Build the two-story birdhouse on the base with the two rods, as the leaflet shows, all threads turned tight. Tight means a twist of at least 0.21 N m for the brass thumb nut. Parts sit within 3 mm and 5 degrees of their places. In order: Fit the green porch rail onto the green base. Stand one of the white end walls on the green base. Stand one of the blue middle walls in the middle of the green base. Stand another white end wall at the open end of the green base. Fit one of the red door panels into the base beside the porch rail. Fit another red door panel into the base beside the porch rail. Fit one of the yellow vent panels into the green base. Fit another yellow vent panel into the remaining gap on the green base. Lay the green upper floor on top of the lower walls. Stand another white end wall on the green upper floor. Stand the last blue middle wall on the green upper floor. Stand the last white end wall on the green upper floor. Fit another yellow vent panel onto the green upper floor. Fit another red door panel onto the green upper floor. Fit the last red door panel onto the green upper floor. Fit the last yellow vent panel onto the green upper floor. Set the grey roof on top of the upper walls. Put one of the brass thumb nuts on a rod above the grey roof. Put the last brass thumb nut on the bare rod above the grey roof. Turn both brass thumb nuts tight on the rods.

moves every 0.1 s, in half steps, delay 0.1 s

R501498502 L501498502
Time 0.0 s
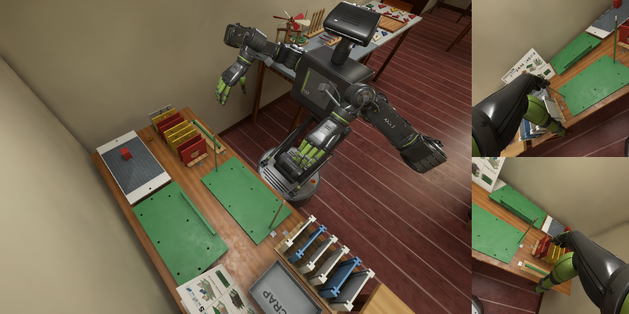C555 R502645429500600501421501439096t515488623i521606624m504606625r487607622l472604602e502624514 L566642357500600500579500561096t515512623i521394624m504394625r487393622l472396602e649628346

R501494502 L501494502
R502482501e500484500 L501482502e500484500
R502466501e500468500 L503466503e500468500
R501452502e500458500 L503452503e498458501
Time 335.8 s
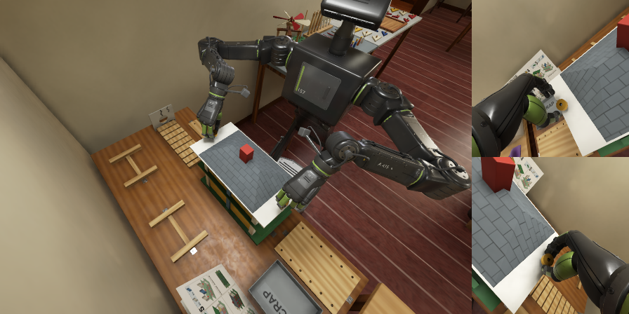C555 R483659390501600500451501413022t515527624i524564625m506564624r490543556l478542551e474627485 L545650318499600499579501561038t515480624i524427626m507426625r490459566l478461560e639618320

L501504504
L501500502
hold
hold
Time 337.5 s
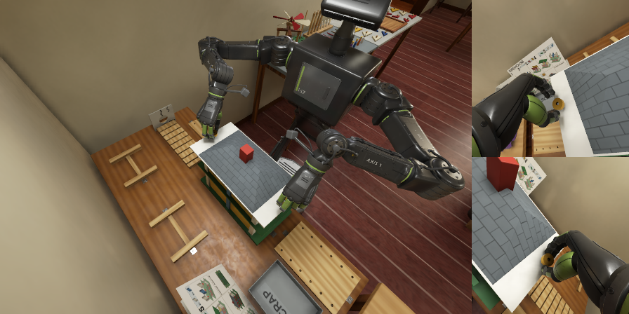C555 R483659390501600500455501411025t515526624i524566625m506565625r490543556l478542551e474627486 L545654318499600500556500583037t515479624i524428626m507427625r490459566l478461560e633618319

R501498502498422501500t500496500i500505500r500499504l500499503e503496518 L501508504501402498500e411468509
R501496504498410499500m501504500r500498507l501498506 L501508504501404498500e418438518
R501496504498406501500r500500504 L501508504499404498500e420428525
R502498499498404501500r500500503l500500503 L502508501499402498500e423434531
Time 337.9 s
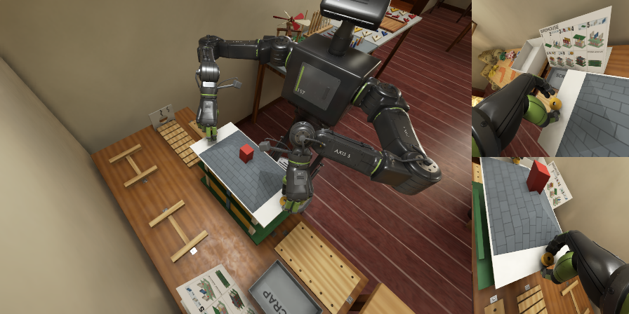C555 R483659391501600501504501400037t515521624i524573625m506573625r490541560l478540555e474627489 L544656319499600501487499599037t515479624i524428626m507427625r490459566l478461560e615611321

R502496499498402501500r500500502l500500502 L502508499500400500500e427440536
R504498499498400501500r500500502 L502508499500414500500e439452535
R504498499498400501500 L504508501500430500500e452464531
R506498500498400501500r500500501l501500501 L504504501500452500500e467476523
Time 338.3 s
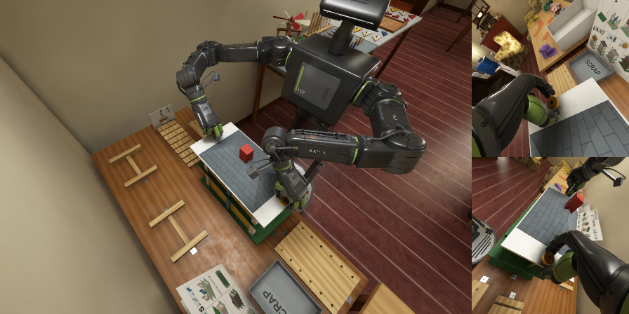C555 R482659391501600500562500422038t515520624i524573625m507573625r490541564l478540558e473629478 L544658319499600499430500572037t515479624i524428626m507427625r490459566l478461560e600598328

R506498500499400502500r500499501 L504500501502472499500
R504496501499402502500 L504498501502486499500e489496507
R504498501501402502500e515458415 L504500501
R504498499501414502500e515442432
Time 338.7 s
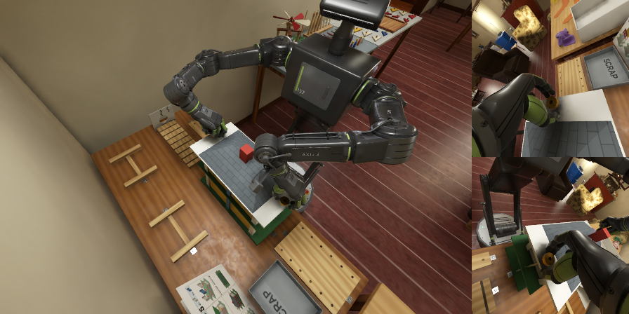C555 R483659391501600499600498494038t515520624i524573625m507573625r490540566l479539559e475628459 L544659319499600500411500546037t515479624i524428626m507427625r490459566l478461560e596595332

R502496501501432502500e515448448 Le498502501
R502498501498454501500e512460466
R501500502498472501500
R501498502500486500500e506486484
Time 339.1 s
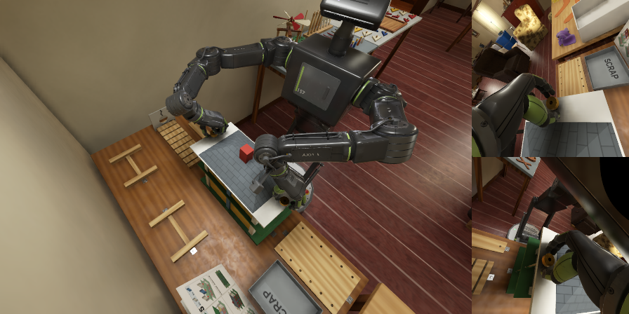C555 R483659390501600500589499545038t515520624i524573625m507573625r490540566l479539559e477617448 L544659319499600500411500546037t515479624i524428626m507427625r490459566l478461560e596595332

hold
hold
R502498501501500502500
hold
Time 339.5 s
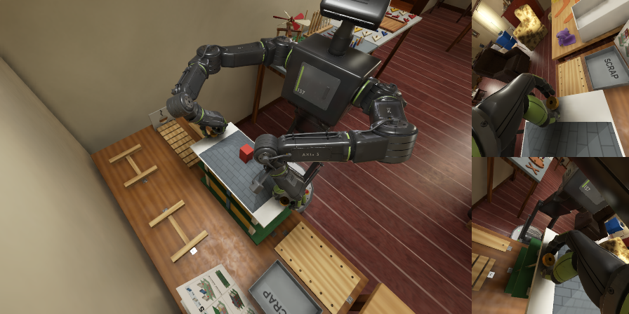C555 R483659390502600500586499550038t515520624i524573625m507573625r490540566l479539559e478615447 L544659319500600500411500546037t515479624i524428626m507427625r490459566l478461560e596595332

hold
hold
R504498501 L504498501
hold
hold
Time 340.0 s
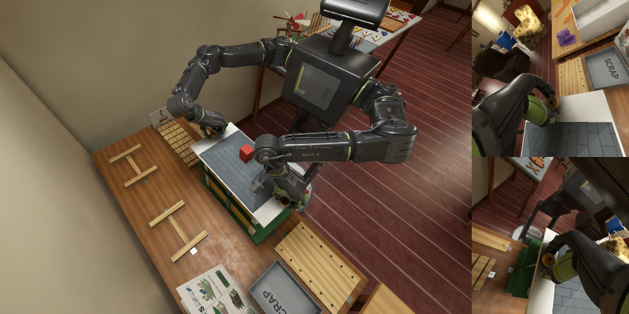C555 R483659390501600500586499550038t515520624i524573625m507573625r490540566l479539559e478615447 L545659319500600500411500546037t515479624i524428626m507427625r490459566l478461560e596595332

hold
R504498499501504502500t500510500i500490500m500491500 L501496502498504501500t500492500i500510500m500510500
R503496497502508501500t500512500i500488500m500489500e502488493 L499494504496508501500t500489500i500513500m500512500e494488508
R504496499502512501500t500512500i499487500m500489500 L501494504496512501500t500489501i500512500m500512500e497476511
R502496501501522502500t500500499i499498500m499500500e498490507 L502496501498522501500t500501500i500503499m500501499
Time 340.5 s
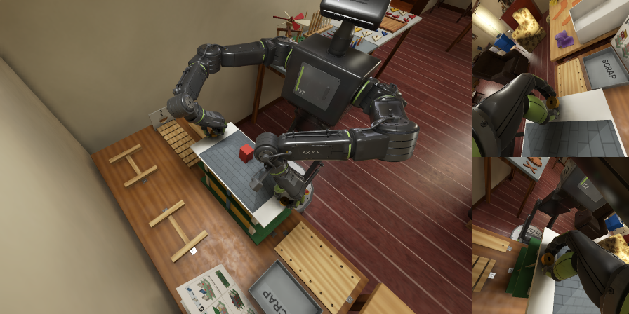C555 R483659390500600501588499547023t515528625i525566626m507566626r490540566l479539559e478614447 L544658319499600498413500549023t515473625i524435627m507435626r490459566l478461560e596593332

R501498502499554502500t500505498i498497498m500500499r500500499l500500499 L501498502500556500500t500495498i499505498m499502498r500500499l501500499
R501500502498588501500t502511496i498494497m500498498r500500497l500500497 L500500500499590498500t501489496i498507497m499505497r500500497l501500497e546478488
R501498502498602501500t502513496i499492497m500495497 L501498502499606498500t501485495i498509497m499507497
R501496504500604500500t503512497m500496498r500500497 L502498501498610501500t501486496m500506498r500500497l501500497
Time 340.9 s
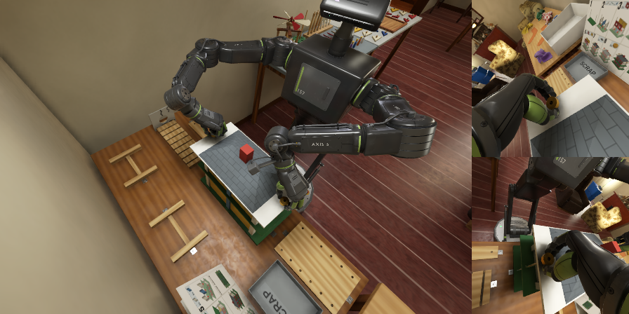C555 R483659390499600501600501501022t514529624i524566626m506565625r490540564l479539557e475613456 L544659318500600498447502585022t515473624i524435626m506436625r490459564l479461558e601589332

R503496503500606500500t503513497i499491498m500495499r500500497l501501498 L502496501500610500500i499510498m500507498r500500497l501499497
R505496503498606501500t504512497l501501498 L502496501500608500500i499510497
R505496503498604501500r500500497l501501498e503488588 L501498502498606501500r500500497l500500498e594518479
R505498503498600501500t505513497l500500498 L501498502498602501500t501486497l500500498
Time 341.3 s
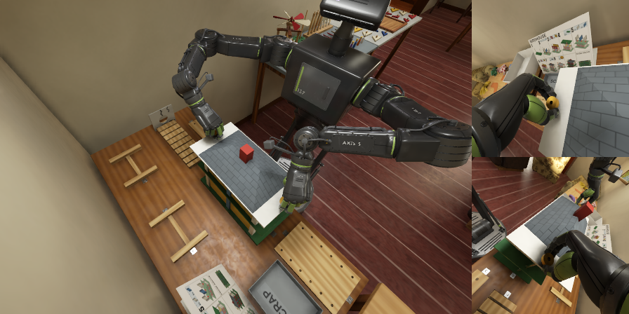C555 R483659390499600502572502430021t513529624i524565626m507564625r490540561l479540555e473614476 L544659318499600498525502597021t515473624i524436626m506437625r490460561l479460555e621589326

R505498503498592501500r500501497l500500498 L501498502499596498500r500499497l500500498
R505498503498584501500 L501496502499588498500e565524495
R507498502498580501500t505514496r500501498l500501498e507476525 L501496502500582500500
R507498502498574501500 L501498504500578500500r500499498l500499499
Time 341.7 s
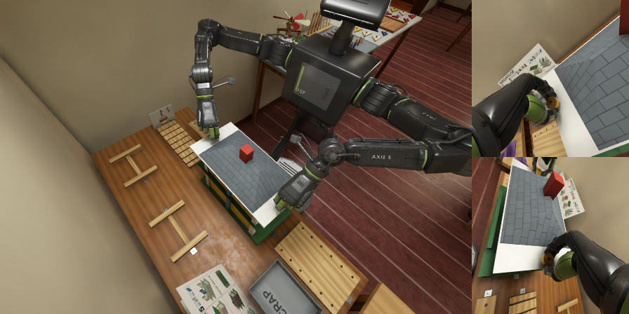C555 R483659390500600501513501401021t513528624i524565626m507564625r490541558l479540553e475610489 L544659318500600497582501558021t515473624i524436626m506437625r490459558l479460553e638594324

R507498502500570500500e502476493 L501496502500572500500
R507498502500568500500t506514497m499496498r500501499l500501499 L501496502501570502500
R509498502501568502500e500476467 L501496502499572502500e501546489
R508498500501568502500e498476455 L502496501498572501500t502485496i498508498m500505498r499499499l500499499
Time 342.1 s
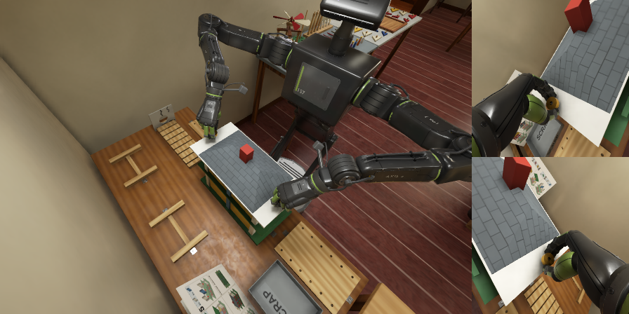C555 R483659391500600501461501408020t513529624i524565626m506564625r490542556l478542551e475605490 L544659318500600498600501508021t515474624i524437625m506438625r490458557l478459552e643599323

R506498500501572502500e498476445 L502496501498576499500
R506498500500580500500t507513496i498491497m500495498r499501500 L501496502498586499500
R506500498502588499500 L501496502500594500500
R506500498502596501500e510478396 L502496501500600500500
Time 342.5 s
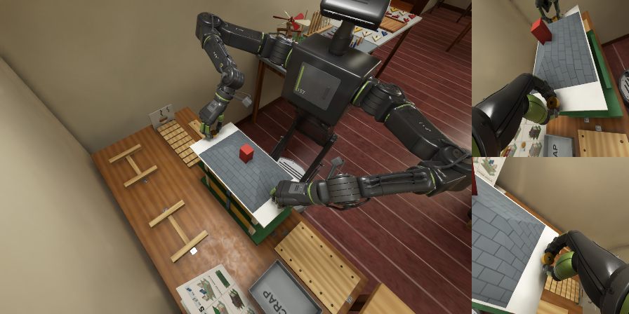C555 R483659391501600500418501443020t514530624i524566626m506564625r490542556l478542551e475600479 L544659319500600497587499450022t516473625i524436626m506438625r489457556l478459551e639607320

R506498498502602501500 L501496502499606498500
R506498498501606502500e522486395 L500496500498610499500t499485496i499510497e387508509
R506500498502606501500e536466400 L501498502498608499500
R506500498502604501500e550444406 L502498501498594499500
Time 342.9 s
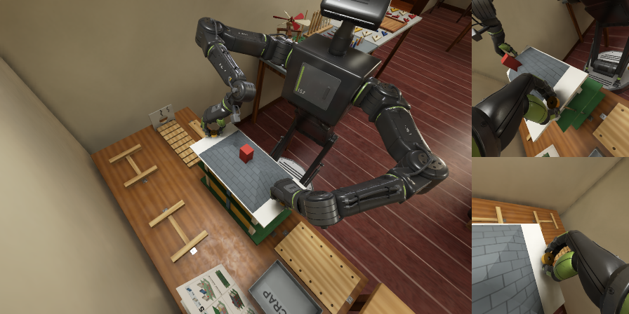C555 R483659391500600500401500516020t515530624i524566626m506564624r489543556l478542551e478597459 L544659319498600498526498403021t517473624i524435626m506437625r489457556l478459551e619611320

R503500497502602501500e553448418 L502496501497574497500
R503498497501590502500t504511497i499489497e539476436 L502496501497552497500t497486496
R502498499501572502500e525496454 L500498500498530499500
R502500499500548500500e517498471 L500496500498514499500
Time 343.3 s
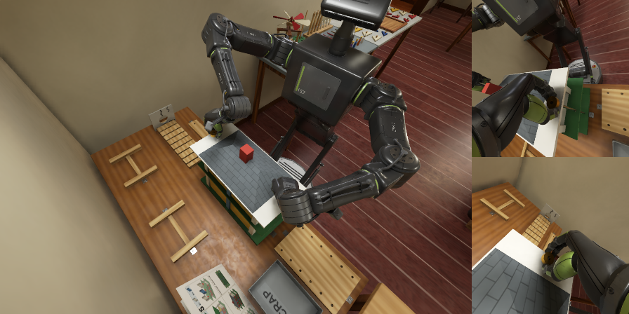C555 R484659390499600501435499576020t516530624i524567626m506564624r489543556l478542551e487587443 L544659319498600499478498403021t516472624i525436626m506437625r489457556l478459551e604611324

R502498499502528499500
R502498499500514500500e509498485
hold
L501496502498500499500
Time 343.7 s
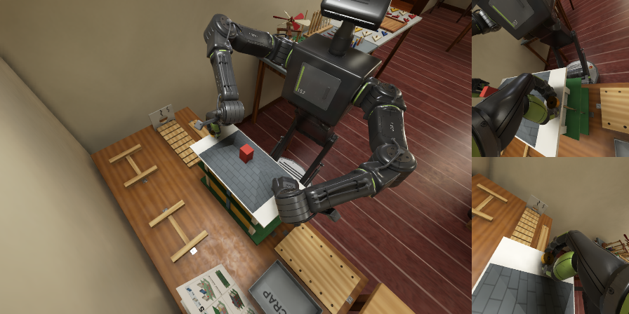C555 R484659390499600501451499587020t516530624i524567626m506564624r489543556l478542551e489586439 L544659319499600499474498403021t516472624i525435626m506437625r489457556l478459551e602611325

hold
Rt502509498i498491498m500497499 L500496500t498489497i498509498m500504498
R501498502498496501500t501503499i499497499m500499499 L500496500498496499500t499496499i499503499m500502499
R501496502496492501500t500499500i500501500m500501500 L498496499499492496500t500501500i500499500m500499500
R501496502496486501500t500497500i500503500m500503500 L498496499499486496500t500503500i500497500m500497500
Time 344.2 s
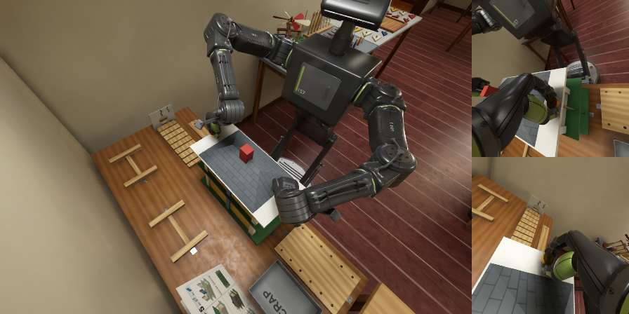C555 R484659390499600500450499587021t516529624i524567626m506564624r489543556l478542551e489586439 L544659319499600499475499403022t515472624i525435626m506436625r489457556l478459551e602611325

R501496502498476501500t500495500i500504500m500505500 L500498500498476499500t500505500i500496500m500496500
R501498502501446502500t500494500i500504499m500506500r500499504l500500502 L504498501498444499500t500506500i499494499m500492500r500502503l500501501
R503498503501414502500m500505501l501498505e492482539 L504498501498412501500t500504500m500494500r500502506l501502505e586496473
R505498503501398502500i500501500r501497504l501496505 L506496500498396501500t500501500i499498499r500501505l500501504
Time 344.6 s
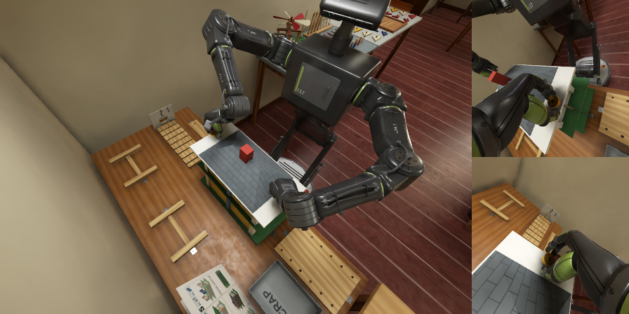C555 R483659390499600499426500567032t516524624i524572625m506570624r490542558l478542552e488584442 L543659318500600498507498400034t515478624i525428626m506430626r490459557l478459551e607612323

R503496505501396502500r500499505l501498505e480488567 L505496503498390501500r500500503l501501506
R501498504501398502500m501500500r500499505l500500503 L503498503500390500500i500501500r500500502
R499500504501398502500r500501503l500500503e475506585 L501498504501392502500i500501500r500500502l501501504e592478503
R499500504501406502500r500500502 L499498502501402502500r500500502e570464508
